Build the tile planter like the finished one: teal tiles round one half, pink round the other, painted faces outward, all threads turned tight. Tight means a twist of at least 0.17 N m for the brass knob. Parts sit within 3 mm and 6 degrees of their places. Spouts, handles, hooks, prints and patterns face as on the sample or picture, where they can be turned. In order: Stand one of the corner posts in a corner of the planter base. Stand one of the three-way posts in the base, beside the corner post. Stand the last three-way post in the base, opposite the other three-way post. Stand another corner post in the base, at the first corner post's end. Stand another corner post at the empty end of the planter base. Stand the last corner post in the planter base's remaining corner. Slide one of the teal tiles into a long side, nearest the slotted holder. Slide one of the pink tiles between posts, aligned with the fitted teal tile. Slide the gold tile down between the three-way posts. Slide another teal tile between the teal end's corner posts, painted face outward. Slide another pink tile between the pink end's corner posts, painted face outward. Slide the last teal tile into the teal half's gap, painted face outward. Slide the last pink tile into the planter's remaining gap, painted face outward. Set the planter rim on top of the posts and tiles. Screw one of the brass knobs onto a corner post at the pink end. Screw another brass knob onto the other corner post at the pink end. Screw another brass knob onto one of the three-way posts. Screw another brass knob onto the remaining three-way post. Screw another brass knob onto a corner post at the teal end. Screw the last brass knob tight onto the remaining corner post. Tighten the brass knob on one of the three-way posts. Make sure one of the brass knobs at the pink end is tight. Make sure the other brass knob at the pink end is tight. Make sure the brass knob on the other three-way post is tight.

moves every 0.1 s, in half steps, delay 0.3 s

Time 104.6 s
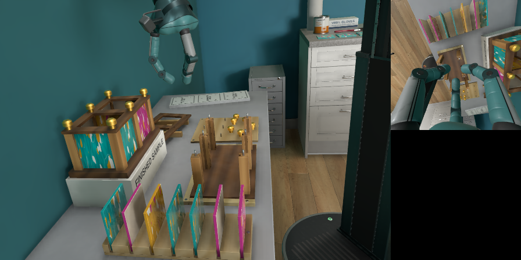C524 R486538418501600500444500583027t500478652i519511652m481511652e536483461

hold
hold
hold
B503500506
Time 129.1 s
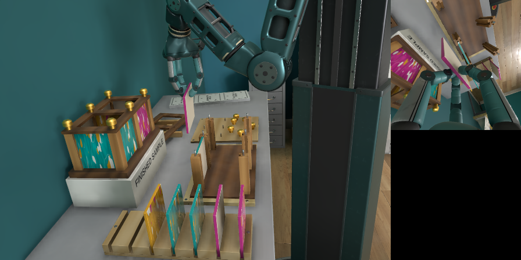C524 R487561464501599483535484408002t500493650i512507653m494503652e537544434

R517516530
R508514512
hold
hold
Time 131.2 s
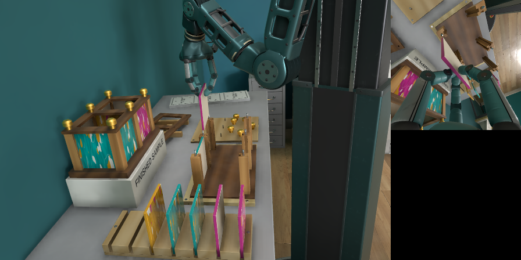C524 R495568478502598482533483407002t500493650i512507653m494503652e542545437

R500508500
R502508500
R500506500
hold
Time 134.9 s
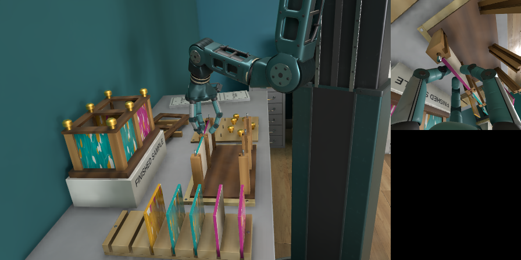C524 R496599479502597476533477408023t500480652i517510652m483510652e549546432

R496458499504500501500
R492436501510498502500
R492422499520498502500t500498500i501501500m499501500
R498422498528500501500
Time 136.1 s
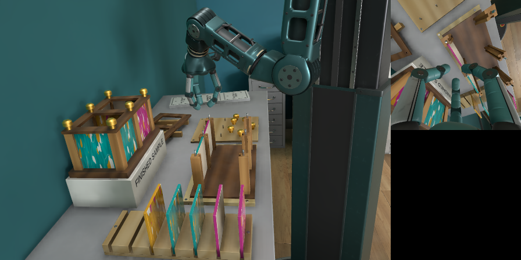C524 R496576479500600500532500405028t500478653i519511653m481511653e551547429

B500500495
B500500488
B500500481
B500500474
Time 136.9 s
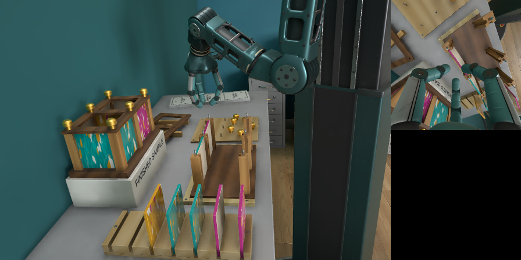C524 R498576483500600500527500404028t500478653i519511653m481511653e550547430

B500500446
R502500502 B500500440
B500500436
B500500432
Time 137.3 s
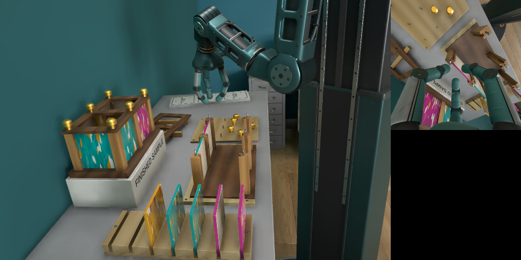C524 R504576492500600500514500401028t500478653i519511653m481511653e549547432

B500500428
B500500424
B500500421
R502500500 B500500418
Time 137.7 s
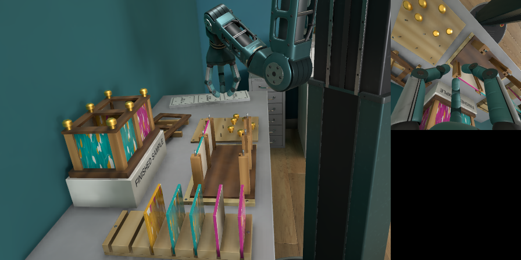C524 R515576503500600500495500400028t500478653i519511653m481511653e548547436

B499500416
B499500414
B500499412
B500499411
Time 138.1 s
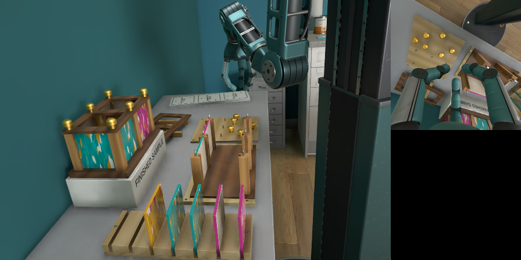C524 R531576514500600500473500404028t500478653i519511653m481511653e547547440

B500499411
B500499410
B500499410
B499499411
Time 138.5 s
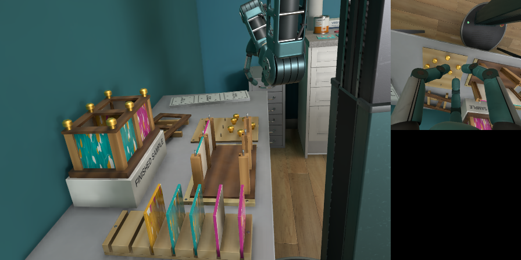C524 R551576521500600500449500414028t500478653i519511653m481511653e548547446

B499499413
B500499413
B500499416
B499499420
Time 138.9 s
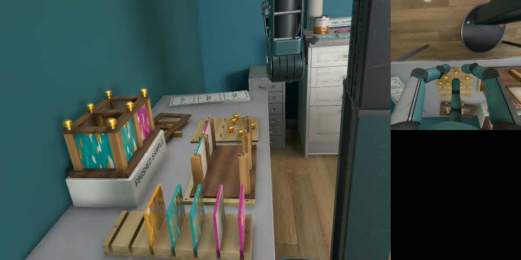C524 R572576523500600500429500429028t500478653i519511653m481511653e550547451

B499499423
B500499425
B500499429
B499499435
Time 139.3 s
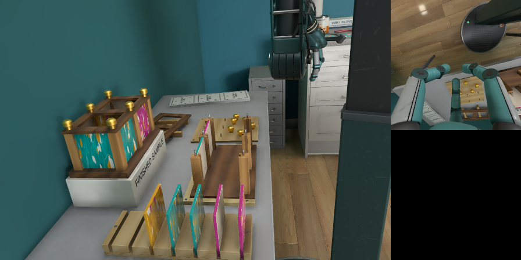C524 R592576520500600500414500448028t500478653i519511653m481511653e553547455

B499499440
B499499443
B500499448
B500499454
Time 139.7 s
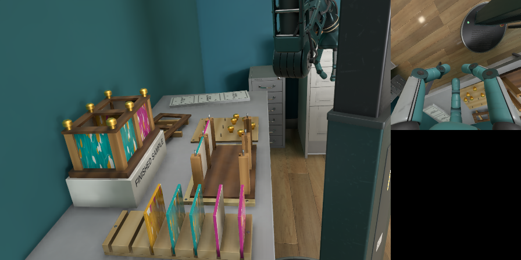C524 R607576514500600500406500466028t500478653i519511653m481511653e557547458

B500498461
R498500502 B499498467
B499498472
B499498478
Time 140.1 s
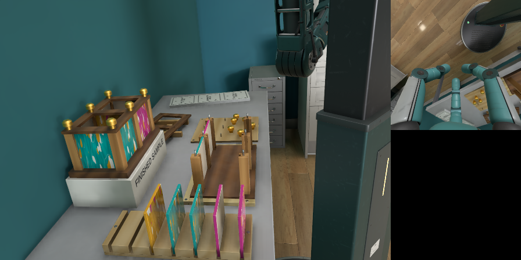C524 R617576508500600500402500481028t500478653i519511653m481511653e560547460

B499498484
B500498491
B498498494
B491498493
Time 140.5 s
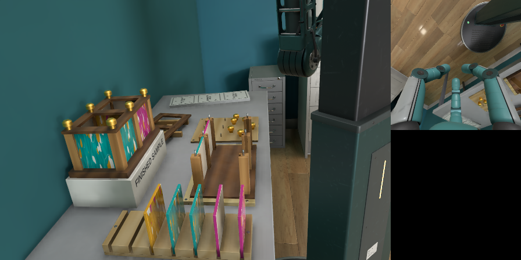C524 R622576504500600500401500488028t500478653i519511653m481511653e561547460

B480499485
B467500468
B456501452
R508498491 B446502442
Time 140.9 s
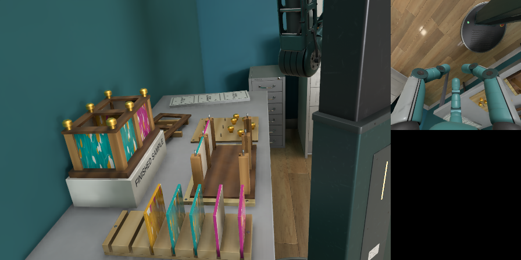C524 R623577503500600499401500488028t500478653i519511653m481511653e562547459

B439504437
B433505434
B430506435
B430506438
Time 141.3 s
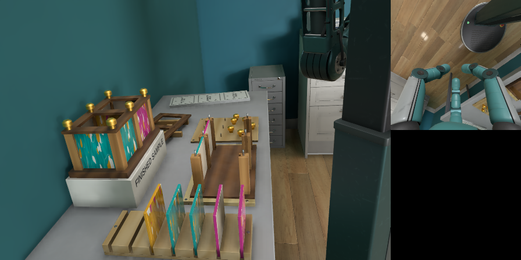C524 R639576481500600499400500498028t500478653i519511653m481511653e573547446

B433506441
B437505447
B444505454
B452504463
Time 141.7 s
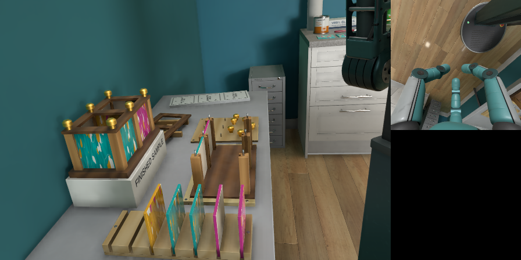C524 R660576444500600500401500514028t500478653i519511653m481511653e588547421

B463504472
B475503483
R497500508 B488503494
hold
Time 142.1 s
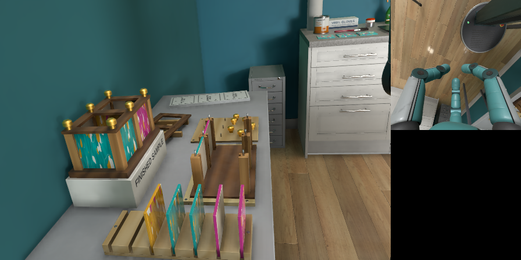C524 R671576412500600500404500527028t500478653i519511653m481511653e598546399

hold
hold
hold
hold
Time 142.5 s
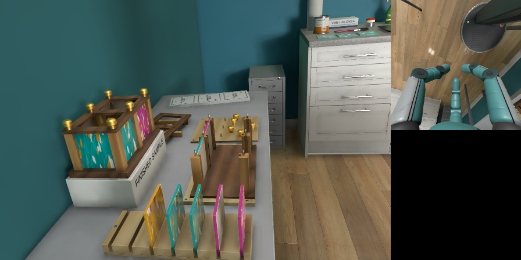C524 R673576407500600500404500529028t500478653i519511653m481511653e600547392

hold
hold
hold
R486502510498496502500 B500500500
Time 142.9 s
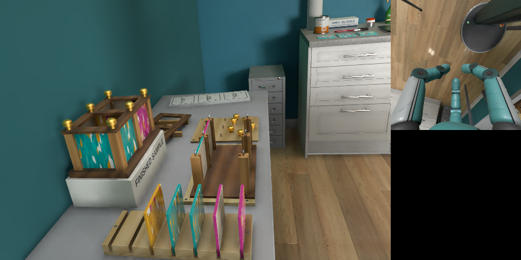C524 R673576407500600500404500529028t500478653i519511653m481511653e600547392

R467502516493490505500
R431506530486478508500
R401508543481468513500
R379512553477458516500
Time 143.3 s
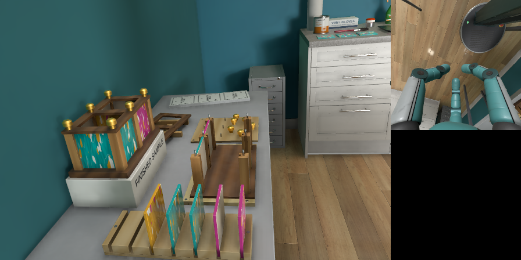C524 R671577408499600499404499527028t500478653i519511653m481511653e599547392

R372512556476452520500
R374512554476450520500
R377512551478450520500
R378514547480450519500
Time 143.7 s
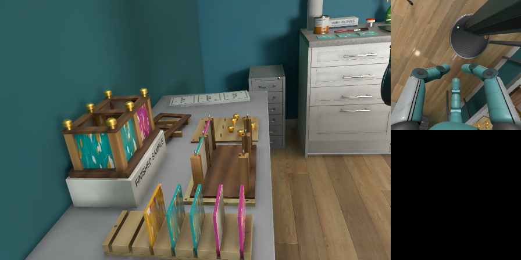C524 R650578417493598483400493504028t500478653i519511653m481511653e592547388

R376514545485450518500
R375516538489450516500
R370516531491448517500
R368516523495448515500
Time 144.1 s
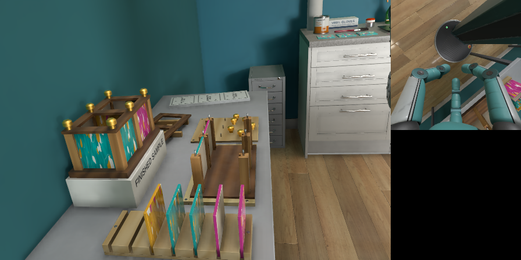C524 R624581426491593464407479470028t500478653i519511653m481511653e591547384

R367516517501450514500
R367514504506454513500
R365510494510458514500
R365506484512460514500
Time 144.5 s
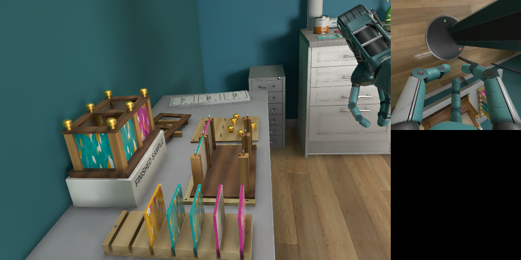C524 R598584432498590457426469440028t500478653i519511653m481511653e594547384

R364504477512464514500
R363502471512466514500
R360500464512468512500
R358498462512468510500
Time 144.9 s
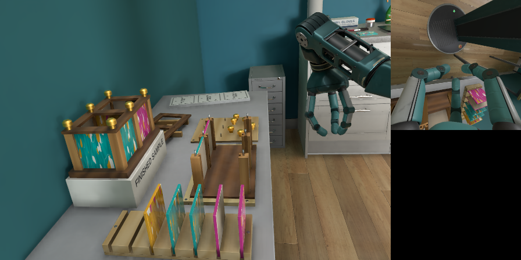C524 R571586430503593463450469419028t500478653i519511653m481511653e596547385

R357498458510470510500
R360496456509472508500
R358496454509472506500
R358496454511472506500
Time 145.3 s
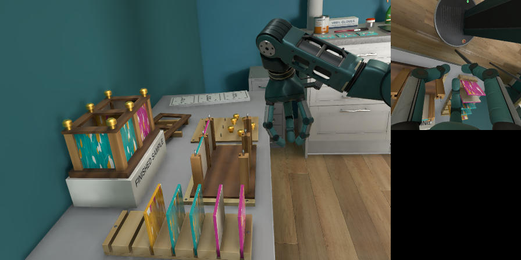C524 R543586423505596472473475407028t500478653i519511653m481511653e591547391

R358496454511474506500
R360496452509474506500
R362496453509474506500
R362500453511472506500
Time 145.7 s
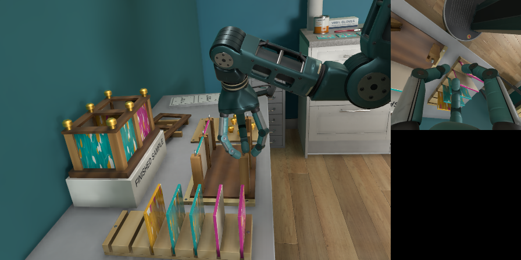C524 R515586413507598481493481402028t500478653i519511653m481511653e574544394

R364502453511472506500
R372506452511472506500
R385512459511474508500
R408520467509478508500
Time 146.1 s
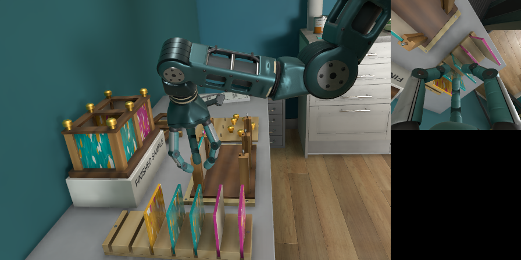C524 R487586404508599490513489401028t500478653i519511653m481511653e553536391

R433528478505482505500
R461528489503488505500
R485522495
R498512500
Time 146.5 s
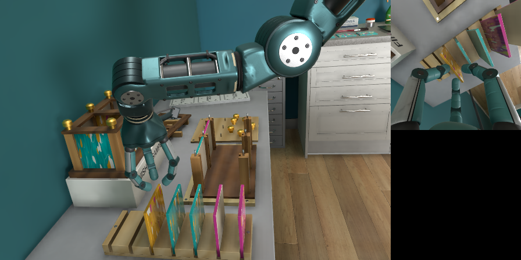C524 R466589396506600498530496405028t500478653i519511653m481511653e534523386

hold
R502502502500500500500
R500500500
hold
